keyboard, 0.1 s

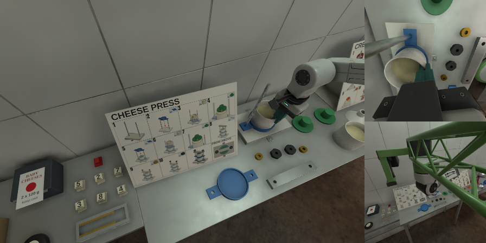R 373 563 391, 0 100 0, 54 0 -84, 4. Base. Camera 665, 0 83 56, 100 0 0

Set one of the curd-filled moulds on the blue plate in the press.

> z20
